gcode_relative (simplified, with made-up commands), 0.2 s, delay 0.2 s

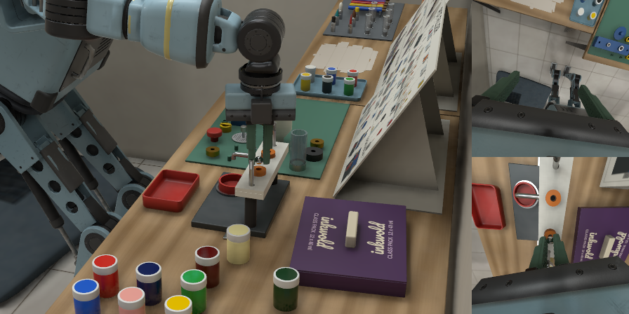R 580 -509 121, 0 0 -100, 96 29 0, 13. L 353 238 356, 0 0 -100, 0 -100 0, 110. Camera 849 -1649 703, -23 86 -45, 96 26 1

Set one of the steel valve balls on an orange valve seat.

T1 G91 G1 X-0.1 Y-0.3 Z-4.6 A0.0 B0.0 C0.0 S9.7
